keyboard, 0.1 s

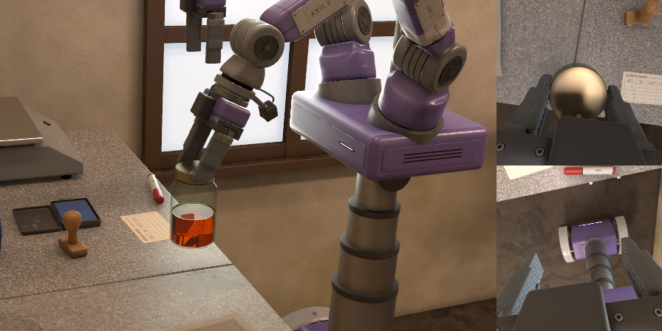R -67 345 1583, 0 100 0, -41 0 91, 94. L -59 466 1259, -40 90 -17, -40 0 91, 63. Camera 650, 2 34 94, 100 -6 0

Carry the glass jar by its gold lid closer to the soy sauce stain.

L> r1 s20 x10
